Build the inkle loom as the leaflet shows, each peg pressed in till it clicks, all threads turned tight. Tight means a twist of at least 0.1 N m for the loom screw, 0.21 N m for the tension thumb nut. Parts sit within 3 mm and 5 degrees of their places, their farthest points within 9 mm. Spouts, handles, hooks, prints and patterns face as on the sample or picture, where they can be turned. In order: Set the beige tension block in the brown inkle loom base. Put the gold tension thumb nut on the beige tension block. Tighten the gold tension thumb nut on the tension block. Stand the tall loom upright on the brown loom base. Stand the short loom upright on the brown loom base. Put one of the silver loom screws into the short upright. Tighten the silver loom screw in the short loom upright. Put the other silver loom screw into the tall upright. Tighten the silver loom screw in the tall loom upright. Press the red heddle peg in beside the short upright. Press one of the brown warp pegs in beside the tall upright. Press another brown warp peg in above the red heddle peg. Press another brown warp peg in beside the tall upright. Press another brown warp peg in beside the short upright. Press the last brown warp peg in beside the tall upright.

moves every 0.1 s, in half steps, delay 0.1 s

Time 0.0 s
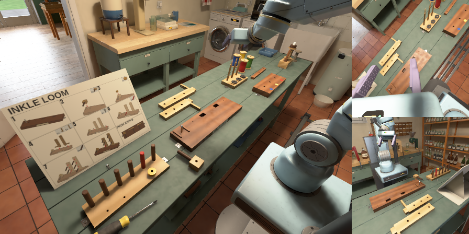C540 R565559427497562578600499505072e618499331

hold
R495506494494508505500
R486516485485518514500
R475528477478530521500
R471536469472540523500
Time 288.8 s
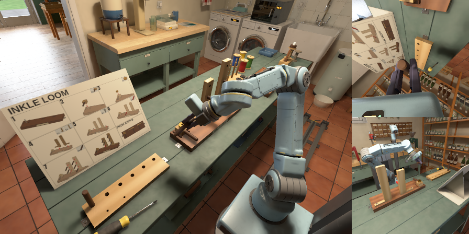C540 R516610368439577515561559446014e615582403

R572492553473550501500
R569494553474550502500
R569492553473550503500
R563494550474550505500
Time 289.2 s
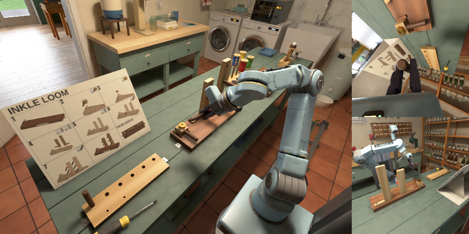C540 R531608379444580521534545417014e630585404

R561494550477552505500
R556494548477550505500
R552494547479550506500e550512492
R549494547479552506500
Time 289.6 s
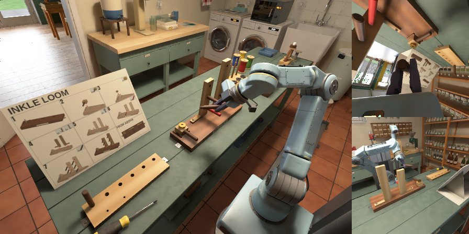C540 R544607390450582527497529404014e643588402

R541496544480552508500
R537496542481552509500
R531496539481552509500
R523496539483552511500
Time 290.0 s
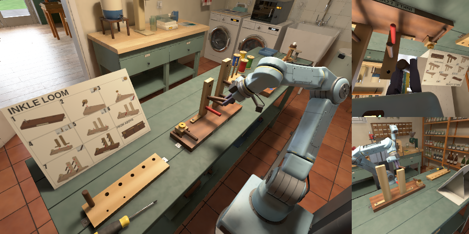C540 R553606399456584533459513410014e651588398

R516498540484550512500
R507498540487542509500
R497498538490530507500
R489498529496516504500
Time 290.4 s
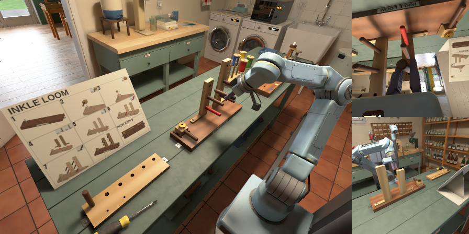C540 R554606408461584537432500426014e652587395

R485498519
R487500509
R493500507e491502508
R496500504
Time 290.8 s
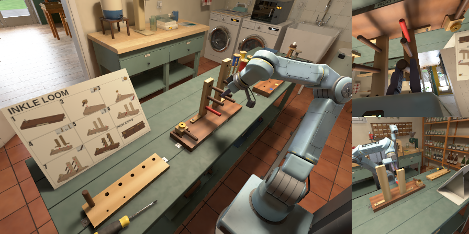C540 R552606411461584538430500428014e649586396

R497500503
hold
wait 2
R497498506
R494498508
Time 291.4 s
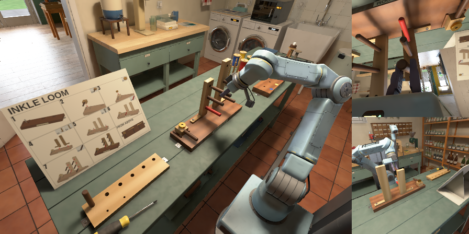C540 R551606411461584538431500428014e649586397

R491500508
R493500507
R493498507
R494498505
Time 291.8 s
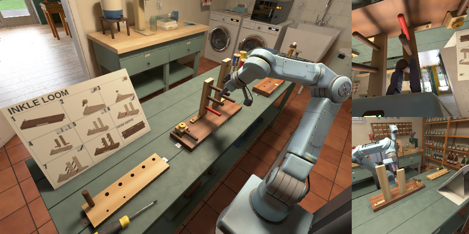C540 R550605413461584538431500428014e647586397

R496500504
hold
hold
R496500507
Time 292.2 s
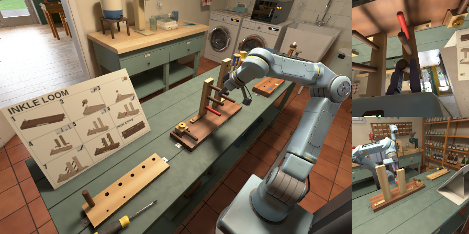C540 R549605413461584537431500428014e647586397

R491500511
R488500511
R490502510
R488502511
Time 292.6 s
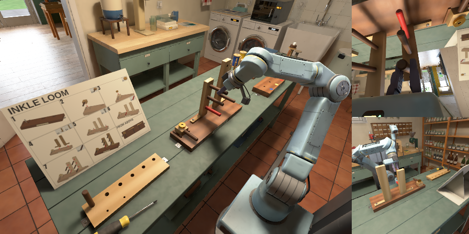C540 R548605414461584537430500428014e646585398

R488502514
R488504514
R490502510
hold
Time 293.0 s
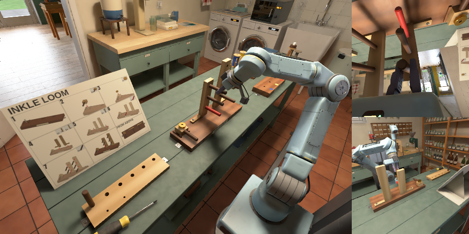C540 R547605415461584537430500428014e645585398

hold
R496502504
R500500500
R501498499
hold
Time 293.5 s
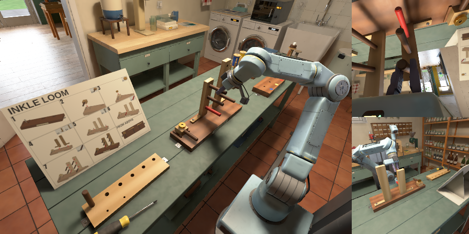C540 R548605415461584537430500428014e645585398

hold
R496498501
R494498503501498501514
hold
R503498497
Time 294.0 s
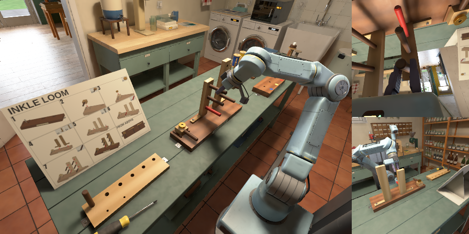C540 R547605415461584537431500428028e645585398

R513482488
R516464479501498499500
R507460469506484495500
R497464462509468492500e495494494
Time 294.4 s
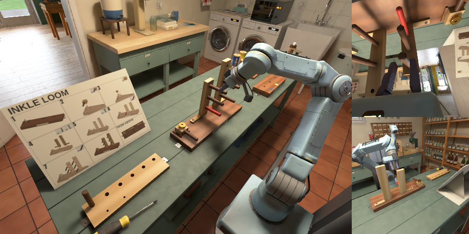C540 R549599411460584537435503424028e646583394

R488476461513458491500e491500508
R481488463517450489500e487502512
R476496462519448488500e483504514
R472498461517448489500e477504516
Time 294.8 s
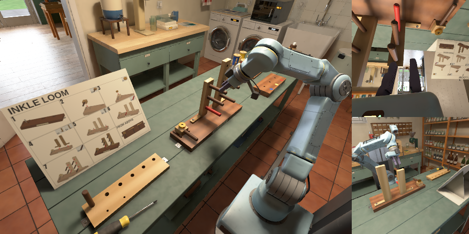C540 R546595403455583532465517408028e643583396

R466500455519448491500e473502518
R463504455520448492500
R459506453523448492500
R456508450521450494500
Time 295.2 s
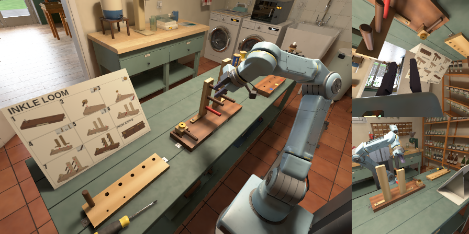C540 R538596393449582526504533406028e637583400

R451510445523448495500
R451512447523450495500
R447514446526450495500
R445516444526450498500
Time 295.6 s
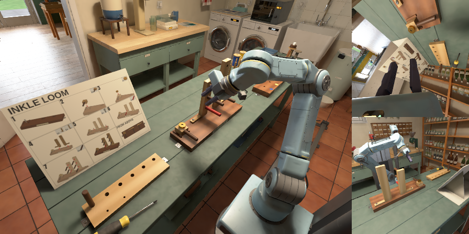C540 R527599381443580521539548422028e627582401

R440518441526450498500e439498508
R441518443527452499500e436496505
R440520441527452499500e438494498
R440520441528452501500e437496494
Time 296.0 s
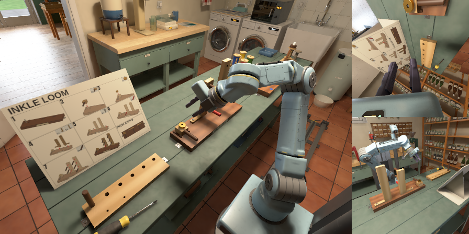C540 R514603369438577515564560452028e613581402

R435522440531452501500
R437522441530452502500
R437522441531452504500
R437522444531454504500
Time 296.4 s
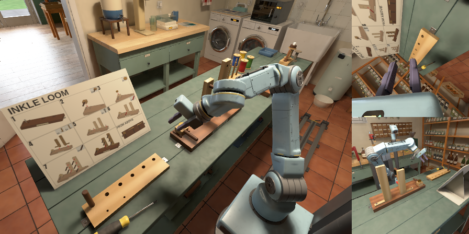C540 R499608356433574509573568494028e599580398

R435522443532456505500e430502481
R434524444532456505500
R435524446534456507500
R435524446535456508500
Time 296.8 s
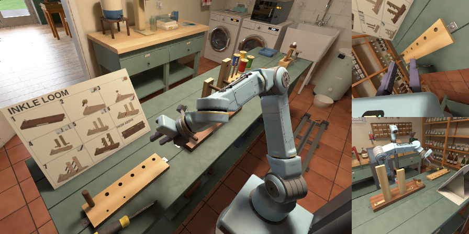C540 R485613343428569504566566535028e584580393

R438524449535456508500e436512478
R439524453535458508500e436516481
R439524456536458510500e438516478
R442522456536458510500e443516477
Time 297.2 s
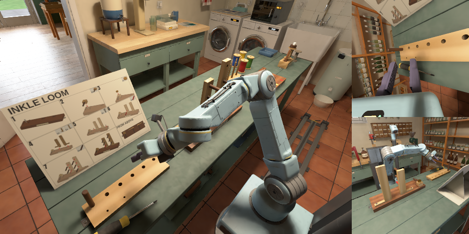C540 R472618332424565498545555570028e570583388

R445522459536460510500e447518478
R445522461536462512500e450518479
R446522463538462514500e453518479
R450520467541462514500e457520480
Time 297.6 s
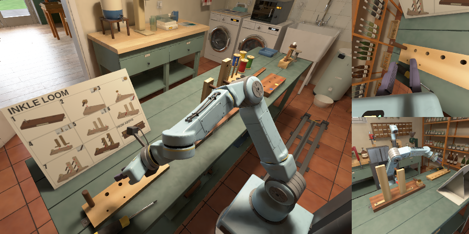C540 R460623324420559493517534593028e559586383

R453522470541462514500
R453522473538464514500
R453524476532472511500
R455522482522482509500
